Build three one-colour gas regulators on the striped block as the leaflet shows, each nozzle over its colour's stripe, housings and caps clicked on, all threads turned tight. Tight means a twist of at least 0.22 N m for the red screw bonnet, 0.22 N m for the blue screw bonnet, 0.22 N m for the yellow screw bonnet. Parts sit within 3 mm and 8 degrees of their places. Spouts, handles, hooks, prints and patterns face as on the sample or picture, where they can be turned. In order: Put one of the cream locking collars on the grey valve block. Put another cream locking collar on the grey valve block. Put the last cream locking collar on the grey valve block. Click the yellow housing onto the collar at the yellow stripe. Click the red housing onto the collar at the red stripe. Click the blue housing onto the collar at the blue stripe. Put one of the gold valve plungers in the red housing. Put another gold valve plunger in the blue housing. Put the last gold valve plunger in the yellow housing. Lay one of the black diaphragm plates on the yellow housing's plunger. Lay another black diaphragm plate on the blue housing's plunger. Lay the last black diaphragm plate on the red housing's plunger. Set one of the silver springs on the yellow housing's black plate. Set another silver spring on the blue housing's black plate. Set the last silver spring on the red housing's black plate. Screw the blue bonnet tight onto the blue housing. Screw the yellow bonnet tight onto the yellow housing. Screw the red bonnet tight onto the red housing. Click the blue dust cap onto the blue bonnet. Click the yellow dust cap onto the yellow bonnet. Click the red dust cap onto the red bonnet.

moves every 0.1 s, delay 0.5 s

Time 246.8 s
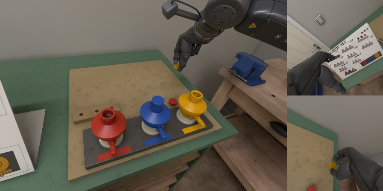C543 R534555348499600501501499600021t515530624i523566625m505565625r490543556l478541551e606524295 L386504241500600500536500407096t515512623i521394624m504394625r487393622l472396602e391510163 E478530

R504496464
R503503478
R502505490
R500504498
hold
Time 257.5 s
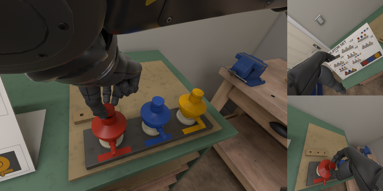C543 R486549294500600500519500598020t515528624i523564625m506563625r490541561l479540555e554496297 L386504241500600500536500407096t515512623i521394624m504394625r487393622l472396602e391509163 E478530

hold
hold
R502499499
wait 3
R502501501
R502503502
R502505502
R502505501
R502505500
R501499500
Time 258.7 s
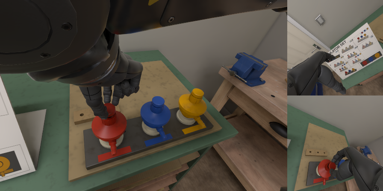C543 R486549294500600500519500598020t515528624i523564625m506563625r490541561l479540555e555496297 L386504241500600500536500407096t515512623i521394624m504394625r487393622l472396602e391509163 E478530

R502498500t499508498
hold
hold
hold
hold
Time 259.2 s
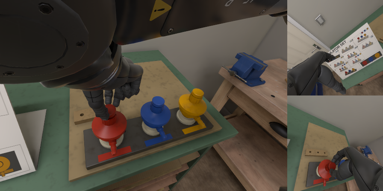C543 R486551295500600500519500598020t515528624i523564625m506563625r490541561l479540555e555497298 L386504241500600500536500407096t515512623i521394624m504394625r487393622l472396602e391509163 E478530

hold
R502501500
R502502499
R502504499
R502506500
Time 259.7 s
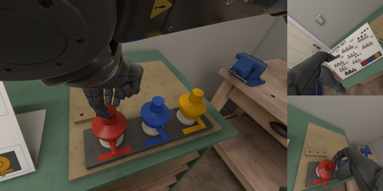C543 R486550295500600500519500598020t515528624i523564625m506563625r490541561l479540555e555497298 L386504241500600500536500407096t515512623i521394624m504394625r487393622l472396602e391509163 E478530

R502499500
hold
hold
Ri500496499
hold
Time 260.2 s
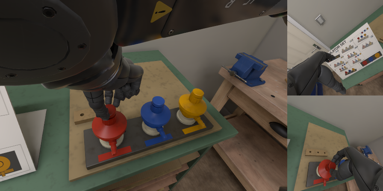C543 R486551295500600500519500598020t515528624i523564625m506563625r490541561l479540555e555497298 L386504241500600500536500407096t515512623i521394624m504394625r487393622l472396602e391509163 E478530

hold
R502499500t501508498
R503499501
R503500502i499495499
R502503501
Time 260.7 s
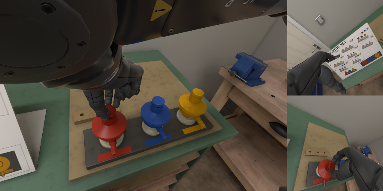C543 R486550295500600500519500598019t514529624i524564625m506562625r490541561l479540555e555497298 L386504241500600500536500407096t515512623i521394624m504394625r487393622l472396602e391509163 E478530

R502505501i499498500m500498500
R501499500
hold
Ri500498499m500498499
Rt501505499i500497499m500498499
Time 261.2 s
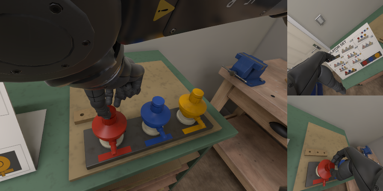C543 R487550295500600500519500598017t515529624i524562625m506561624r490541561l479540555e556497299 L386504241500600500536500407096t515512623i521394624m504394625r487393622l472396602e391509163 E478530

Rt501506499m500498499
Rt501508498i500497499m500497499
R502500501r500500499
R502500501500501500500t500503499i500502500m500501500r500500501
R501500501500503500500t500494500i500510501m500510501r500500502l500500502
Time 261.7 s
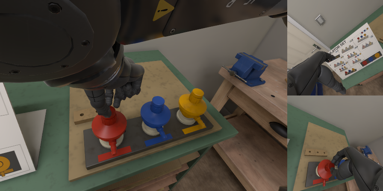C543 R487550295500600500519500598012t515533623i523560625m506559624r490541561l479540555e555497298 L386504241500600500536500407096t515512623i521394624m504394625r487393622l472396602e391509163 E478530

R501500501t499486501i500516501m500516501r500501503
Rt500485501m500514501r500500502
Rt500485501r500500502l500500502
R501498499t500494500
R501492499t500499500i500501500m500501500
R501485500t500502500r500499501l500499501
R502475500
